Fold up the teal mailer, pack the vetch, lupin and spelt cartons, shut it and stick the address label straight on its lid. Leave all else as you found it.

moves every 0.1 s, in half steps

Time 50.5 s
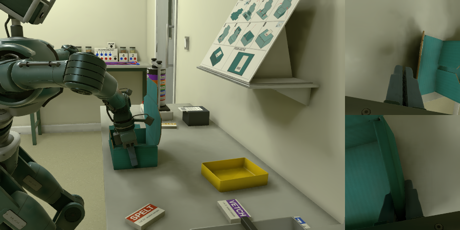C515 R467616510521598506525500403009e447530439 L445606604541580456509448415007e366537670

L510448467551560488500e569458485
L513472456553568487512e592452476
L514486450551570488500e600452465
L514492448549570488508
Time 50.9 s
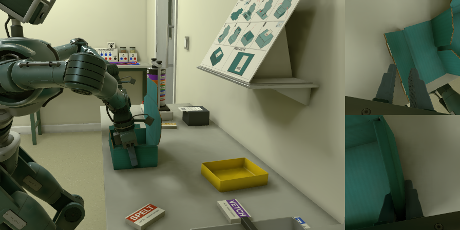C515 R467616510521598505525500403009e447530439 L447599596531590471463483409020e383527666

L515506446547572490500
L517522441548574494509
L519536439544574498500e612476415
L518542433542572501505e610482399
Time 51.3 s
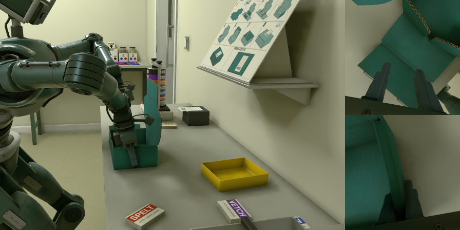C515 R467616510521598505525500403009e447530439 L451602584524596489421513440037e405521652

L522540419539560503500e606492384
L523532408531544504500e593502375
L518520421521526503500
L510508452510512501500
